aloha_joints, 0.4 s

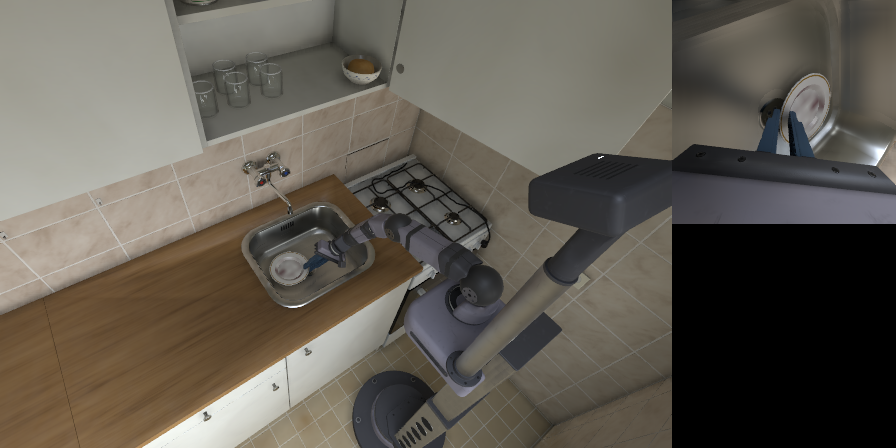R joints -4 94 55 -102 -30 -33, 628 170 782, 33 51 -80, 44 67 60, 16. Torso joints 983. Camera -98 654 2131, 49 -41 -77, -57 -82 7
[-0.066, 1.644, 0.958, -1.772, -0.516, -0.584, 0.13, 0.983]

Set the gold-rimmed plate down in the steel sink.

[-0.071, 1.638, 0.959, -1.797, -0.507, -0.557, 0.19, 0.983]
